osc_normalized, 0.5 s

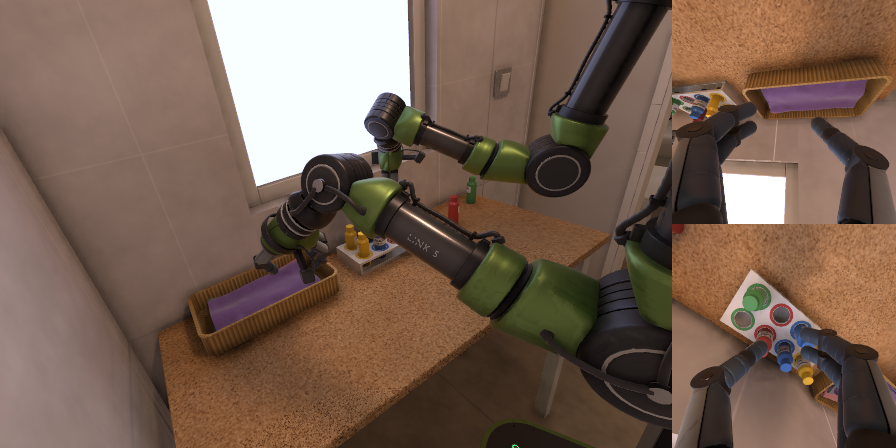R 523 -208 164, 0 4 -100, -33 94 4, 35, tips 0 -27 145, 12 25 146, -12 26 147. L 558 160 192, 44 -38 -82, 65 76 0, 60, tips 0 39 146, 12 -38 147, -12 -38 147. Base. Camera 189 519 517, 52 -72 -45, -84 -53 -13

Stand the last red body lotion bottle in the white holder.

[-0.236, -0.478, -0.001, -0.020, -0.004, -0.001, 0.40, 0.000, -0.006, 0.000, 0.000, 0.000, 0.000, 0.000, 0.000, 0.000, 0.000, 0.000, 0.000, 0.000, 0.000, 0.000, 0.05, 0.000, 0.000, 0.000, 0.000, 0.000, 0.000, 0.000, 0.000, 0.000, 0.000, 0.000, 0.000]
